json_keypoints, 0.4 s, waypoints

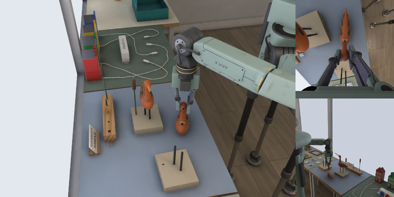R 574 -117 906, 0 0 -100, -72 69 0, 21. Camera 1057 380 1522, -43 -63 -65, -81 58 -3
{"arm": {"points": [573.5, -117.2, 1025.8, 588.7, -131.1, 905.8, 559.0, -102.5, 905.8]}}

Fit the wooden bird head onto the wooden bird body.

{"arm": {"points": [569.5, -119.6, 1021.4, 576.8, -126.3, 901.4, 562.7, -112.0, 901.4]}}
